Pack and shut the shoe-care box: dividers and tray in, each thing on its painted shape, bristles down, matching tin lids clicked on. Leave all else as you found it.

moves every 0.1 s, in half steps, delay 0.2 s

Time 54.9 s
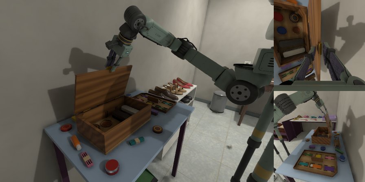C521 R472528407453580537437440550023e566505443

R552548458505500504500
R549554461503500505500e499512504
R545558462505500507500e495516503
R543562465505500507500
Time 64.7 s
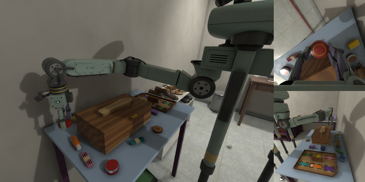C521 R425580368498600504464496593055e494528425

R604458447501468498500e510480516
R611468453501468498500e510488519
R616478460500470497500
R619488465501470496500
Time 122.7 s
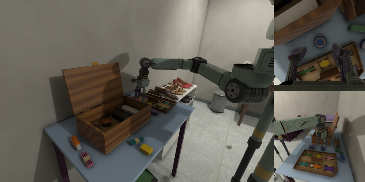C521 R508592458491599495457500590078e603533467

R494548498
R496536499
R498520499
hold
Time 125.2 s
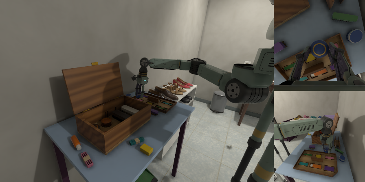C521 R510591486491599494457501590055e602533467

R511490583
R506494555
R502496528
hold
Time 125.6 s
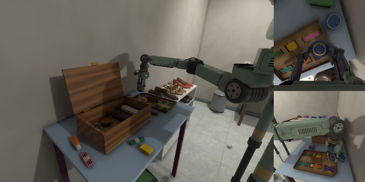C521 R512588504491599495458501591055e598533466

hold
R500500500
B501501500
R500500500 B506506500
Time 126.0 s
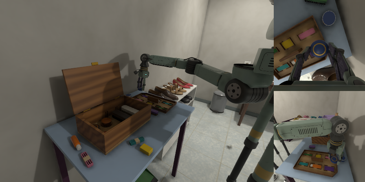C521 R512587508491599496458500591055e596533466

B513515500
B520523500
B523527500
B521525500
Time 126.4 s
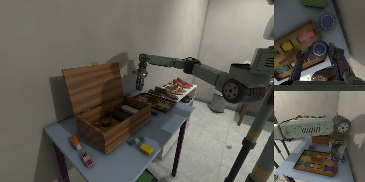C521 R505587507491599496458500591055e589533465

B514518500
B506507500
hold
R503498503499500502500
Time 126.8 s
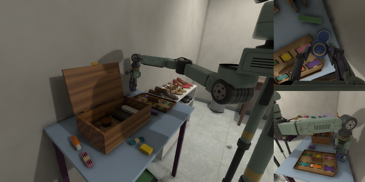C521 R494588505491600496458500591055e578533463

hold
hold
hold
hold
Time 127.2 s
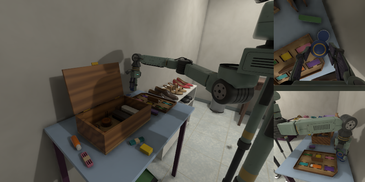C521 R495587505491599495458500591055e579533463

R499502510
R497504521
R497508521500498500500
R498510517
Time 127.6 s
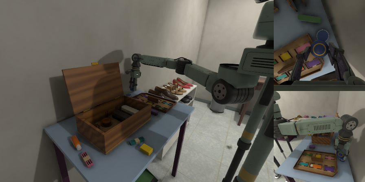C521 R495588508491599495458500591055e577533462

hold
R500502503
hold
hold
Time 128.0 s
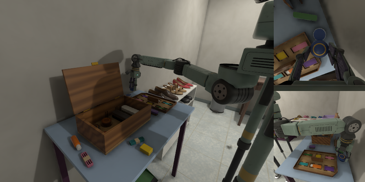C521 R495589510491599495457500590055e575534462

R485510493
R472522487
R463532482
R462534483
R471532488
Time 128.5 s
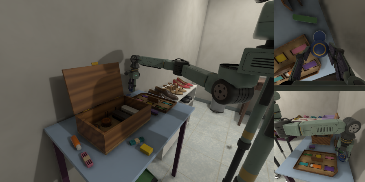C521 R492591508491599495457500590055e573535461

R484532494
R494528498
R498524499
R500528500
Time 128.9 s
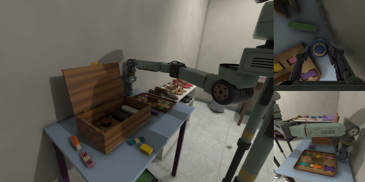C521 R486599506491599495457500590055e567539460

R500532500
R500530500
R500522500
R502494501
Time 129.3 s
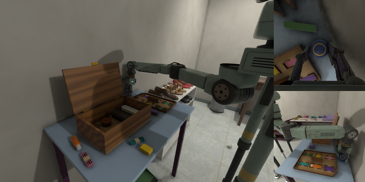C521 R486603506490599495457500590056e568541460

R504468501
R518448507
R532450515
R536466520
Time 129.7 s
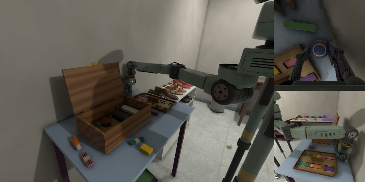C521 R486599506491599495457500590055e569538460

R530480515
R519488508
hold
hold
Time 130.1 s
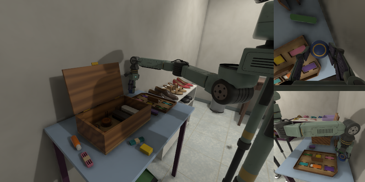C521 R493593509491599495457500590055e574536462

hold
hold
R501490477500494500500
R500480450500484500500
R500466423498476499500
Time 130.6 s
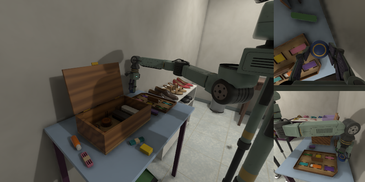C521 R494592509491599495456500590055e576535462

R501458403497470497500
R503454389497466497500
R502452384497464497500
R502454384497462497500
